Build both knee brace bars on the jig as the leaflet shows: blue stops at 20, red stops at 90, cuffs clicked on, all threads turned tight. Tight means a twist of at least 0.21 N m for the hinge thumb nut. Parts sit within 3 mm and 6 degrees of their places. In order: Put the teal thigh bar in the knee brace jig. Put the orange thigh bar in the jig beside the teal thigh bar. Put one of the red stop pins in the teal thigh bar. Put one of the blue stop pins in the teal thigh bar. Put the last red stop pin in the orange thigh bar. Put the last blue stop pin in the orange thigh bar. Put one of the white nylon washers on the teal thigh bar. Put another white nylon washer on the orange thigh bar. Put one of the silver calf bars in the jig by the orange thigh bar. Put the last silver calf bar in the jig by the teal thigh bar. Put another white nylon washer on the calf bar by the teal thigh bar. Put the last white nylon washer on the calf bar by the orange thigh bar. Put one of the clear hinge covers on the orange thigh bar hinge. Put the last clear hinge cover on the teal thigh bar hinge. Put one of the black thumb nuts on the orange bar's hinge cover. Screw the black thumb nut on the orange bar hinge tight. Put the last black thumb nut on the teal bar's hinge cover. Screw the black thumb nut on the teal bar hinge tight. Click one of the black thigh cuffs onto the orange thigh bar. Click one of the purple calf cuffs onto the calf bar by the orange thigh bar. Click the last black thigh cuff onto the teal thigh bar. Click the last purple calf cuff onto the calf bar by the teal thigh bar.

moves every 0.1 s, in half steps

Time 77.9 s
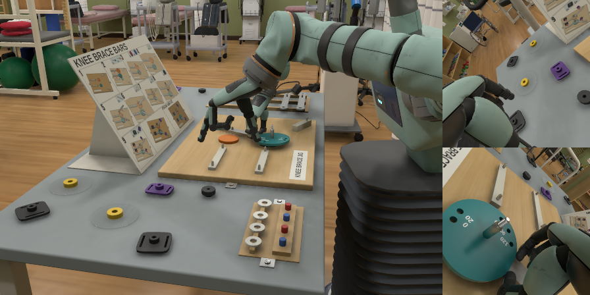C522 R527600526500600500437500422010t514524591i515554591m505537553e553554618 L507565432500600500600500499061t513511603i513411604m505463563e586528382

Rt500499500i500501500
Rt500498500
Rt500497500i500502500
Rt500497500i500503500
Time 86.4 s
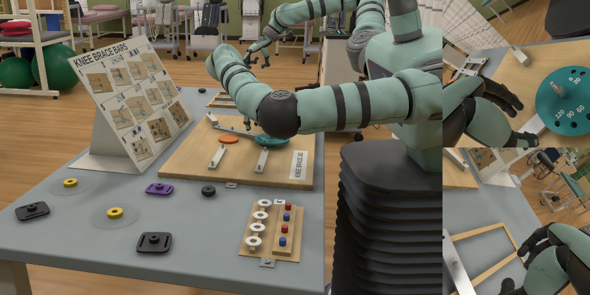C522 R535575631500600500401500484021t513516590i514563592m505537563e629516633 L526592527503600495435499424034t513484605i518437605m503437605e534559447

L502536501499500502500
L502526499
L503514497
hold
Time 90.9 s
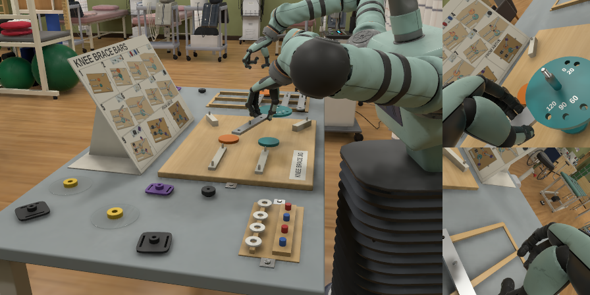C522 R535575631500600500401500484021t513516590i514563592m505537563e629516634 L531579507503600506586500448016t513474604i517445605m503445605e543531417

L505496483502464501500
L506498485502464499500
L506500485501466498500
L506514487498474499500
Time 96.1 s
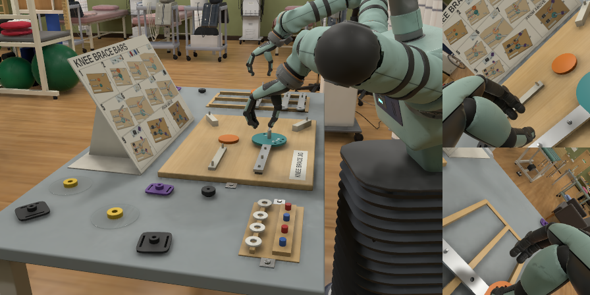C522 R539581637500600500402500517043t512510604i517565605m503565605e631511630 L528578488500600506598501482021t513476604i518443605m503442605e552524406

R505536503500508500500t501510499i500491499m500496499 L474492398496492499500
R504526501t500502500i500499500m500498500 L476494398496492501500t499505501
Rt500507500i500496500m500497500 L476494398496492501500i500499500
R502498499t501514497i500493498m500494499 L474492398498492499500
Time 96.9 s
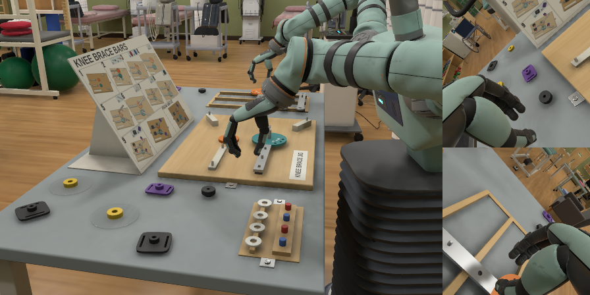C522 R539587637500600500402500521032t513518604i517562605m503562605e629510630 L516576442500600502600500493024t513479605i518442605m503442606e587527382

L476492405496494501500
L479494418498494499500
L486494438498494499500
R502498501 L492496461
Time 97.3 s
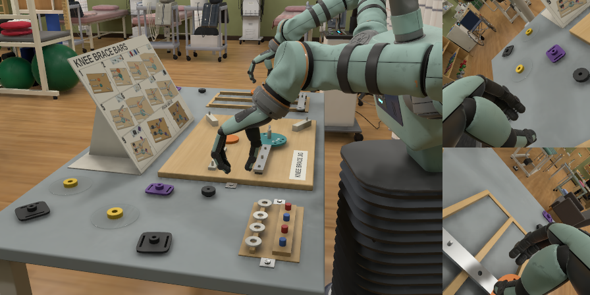C522 R539587637500600500402500521034t513516605i517562605m503562605e629510630 L511575424500600501600500498024t513479605i518442605m503442606e595526380

L498496485
hold
hold
hold
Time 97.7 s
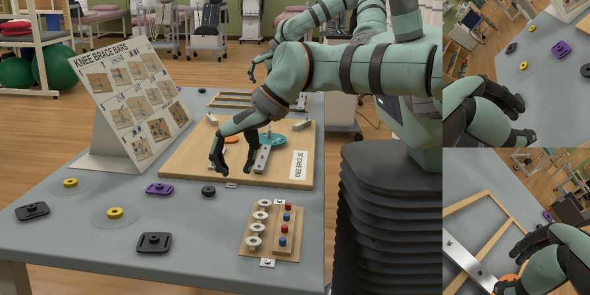C522 R539587637500600500402500521034t513516605i517562605m503562605e629510630 L510575422500600500600500498024t513479605i518442605m503442606e596526380

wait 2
R501496502 L501498502
hold
R502498501
hold
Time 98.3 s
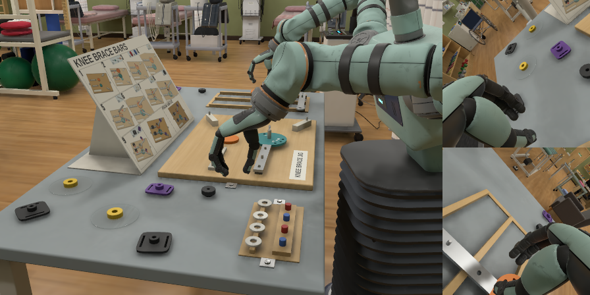C522 R539587638500600500402500521034t513516605i517562605m503562605e629510630 L510575422500600500600500498024t513479605i518442605m503442606e596526380

hold
R504516499
R504534499
R504542499500502500500
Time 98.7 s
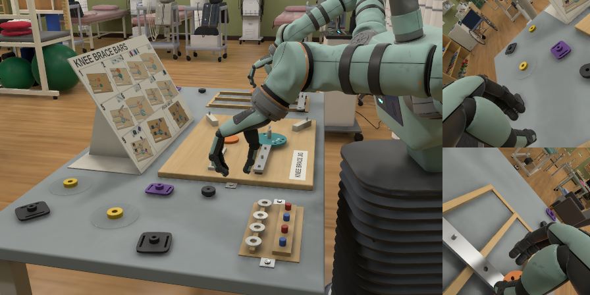C522 R540592638500600500402500521034t513516605i517562605m503562605e627511631 L510575422500600500600500498024t513479605i518442605m503442606e595526380

R504542499
R504536499
R502528499502500501500
R502514501
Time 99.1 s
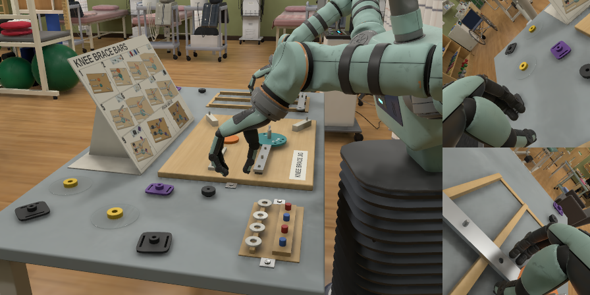C522 R540600638500600500402500521034t513516605i517562605m503562605e623513633 L510575422500600500600500498024t513479605i518442605m503442606e596526380

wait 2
Rt500504500i500498500m500497500
Rt500506500i500496500m500495500
R502498499t500506500i500496500m500495500
Rt500506500i500496500m500495500
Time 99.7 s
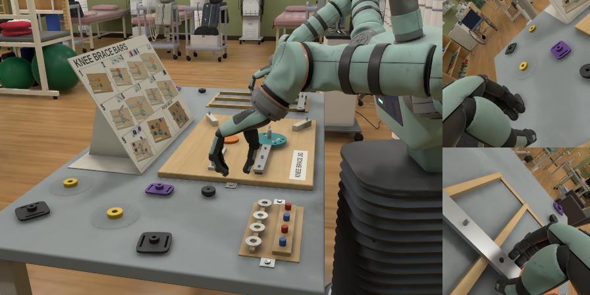C522 R540600638500600501402500522026t513521605i517559605m503558605e623513633 L510575422500600500600500498024t513479605i518442605m503442606e596526380

Rt500505500i500496500m500495500
Rt500504500i500496500m500495500
Rt500500499i500496500m500499500
hold
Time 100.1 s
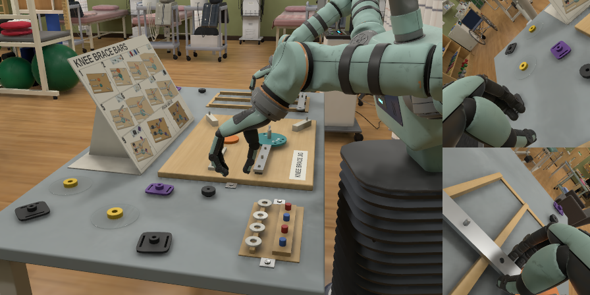C522 R540600637500600501402500521020t513523605i517555605m503555606e623513633 L510575422500600500600500498024t513479605i518442605m503442606e596526380

Rt501510497i500496499m500496498
Rt502520494i500491497m500493497
R502492501t503527491i500486495m500491497
R502472501t502524491m501491497
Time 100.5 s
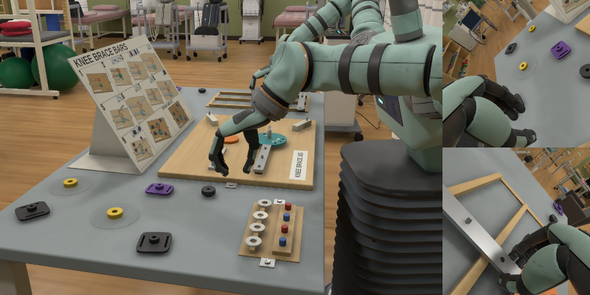C522 R540599638500600501402500522017t513526604i518555605m503555606e623513633 L510575422500600500600500498024t513479605i518442605m503442606e596526380

R501448498
R499426487m501490496e525484484
R495414472e527488484
R489428449
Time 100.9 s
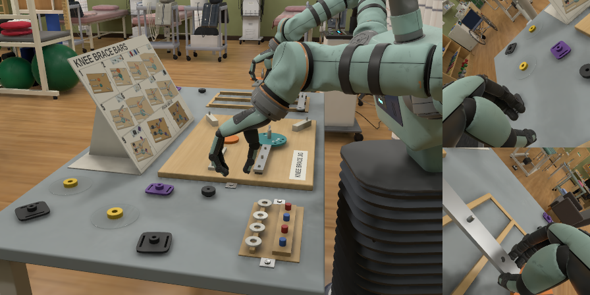C522 R539584633500600501402500522017t513526604i518555605m504555606e628509629 L510575422500600500600500498024t513479605i518442605m503442606e596526380

R482450429
R476472413502500499500
R474488404
R474496402
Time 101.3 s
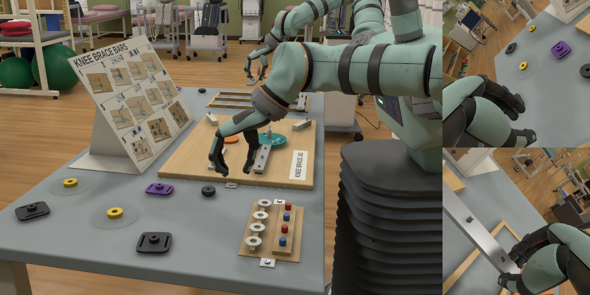C522 R533579613501600502402501522017t513526604i518555605m504555606e623508630 L510575422500600500600500498024t513479605i518442605m503442606e595526380

R475498400500500500500e430546537
R475498400e411572545
R474498402
R476498405502500501500
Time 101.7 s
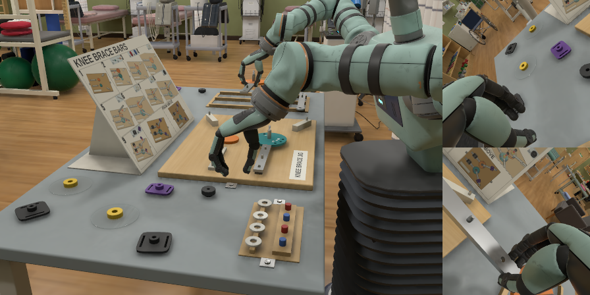C522 R527579591502600503402501522017t513526604i518555605m504555606e605523639 L510575422500600500600500498024t513479605i518442605m503442606e596526380

R476498403e353630506
R474498402e353600471
R474496398e359564446
R476496398504500501500e374532431
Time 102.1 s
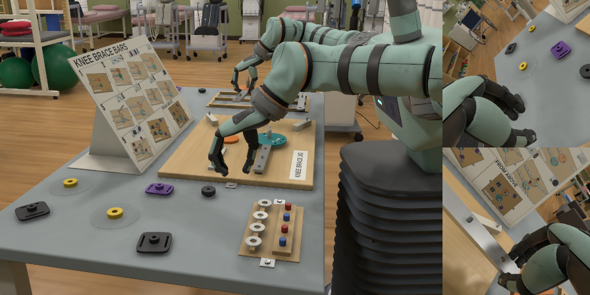C522 R521579569502600504402501522017t513526604i518555605m504555606e573544634 L510575422500600500600500498024t513479605i518442605m503442606e596527380

R477496401
R477496401502498501500
R475498400
R474498402500500500500
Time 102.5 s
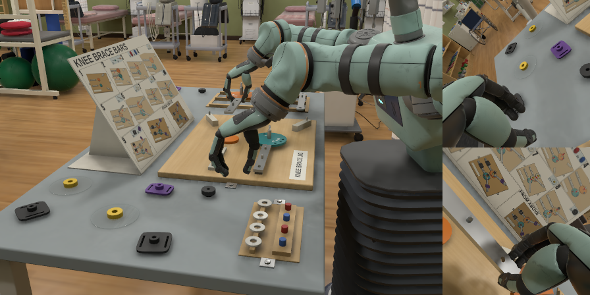C522 R515579546501600506402500522017t513526604i518555605m504555606e551544615 L510575422500600500600500498024t513479605i518442605m503442606e596526380

R476498405502500501500e437498404
R476496405e447502403
R476496405500500500500e457502404
R478498405t503522491e466504404
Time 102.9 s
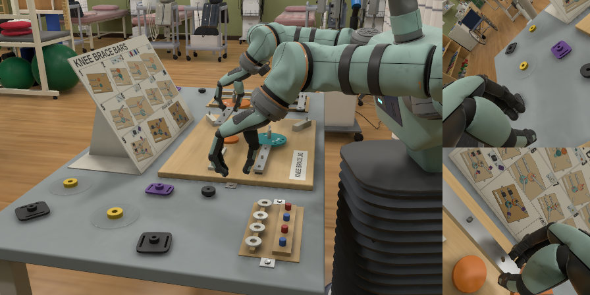C522 R510579527502600508402500522017t513526604i518555605m504555606e539542593 L510575422500600500600500498024t513479605i518442605m503442606e596526380

R478502411e474512410
R481516431e484526429
R488532453500500500500e491538450
R496540478
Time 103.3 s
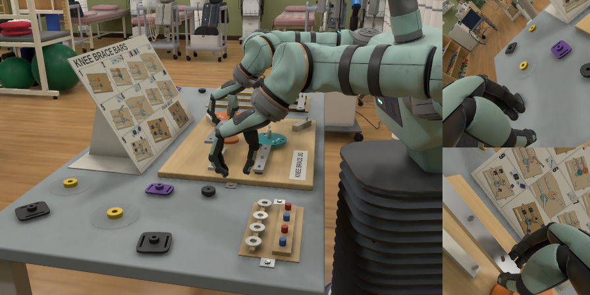C522 R506585510502600509402500522016t514526604i518555605m504555606e535545576 L510575422500600500600500498024t513479605i518442605m503442606e596526380

R499538496498500501500
R501524502
hold
hold
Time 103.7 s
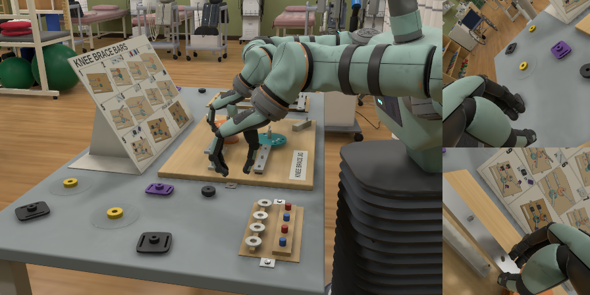C522 R505589509502600508402500522016t514526604i518555605m504555606e535550575 L510575422500600500600500498024t513479605i518442605m503442606e596526380

R501496502
hold
hold
hold
R503496505
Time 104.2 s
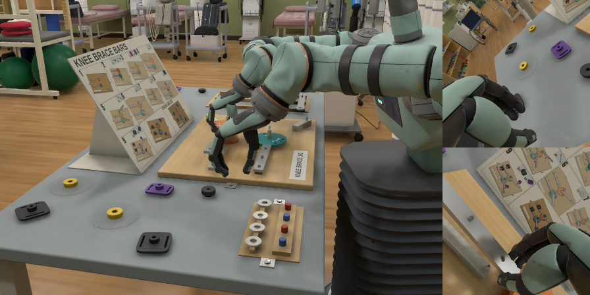C522 R505589510502600508402500522016t514526604i518555605m504555606e535550575 L510575422500600500600500498024t513479605i518442605m503442606e596526380

hold
hold
hold
R504514499502498501500
R507530498504496501500t502522492i498485494m500489495
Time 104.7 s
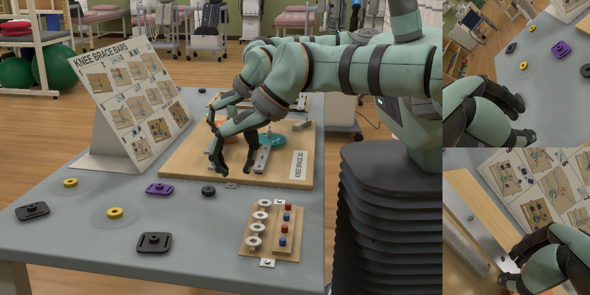C522 R505591510502600509402500521016t514526604i518555605m504555606e535551576 L510575422500600500600500498024t513479605i518442605m503442606e596526380

R504528501504496501500
R503520503
R504508501
R504500501
